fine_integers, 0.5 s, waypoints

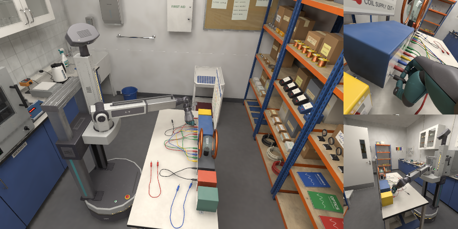R 783 178 32, 35 -1 -93, -1 -100 0, 0, tips 19 36 104, 19 58 104, 7 32 72, -8 29 64, -17 31 57. Base. Camera 665 -1209 1152, -5 81 -59, 100 6 1
78306,17773,3225,30867,-210,5661,0,1943,3641,10401,1893,5785,10362,686,3219,7161,-774,2898,6448,-1699,3054,5728,0,0,0

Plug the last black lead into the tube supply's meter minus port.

79957,17738,3160,30866,-207,5664,0,2187,5583,9150,2312,4083,9098,686,3220,6972,-854,2903,6399,-1605,3064,5823,1,23,0
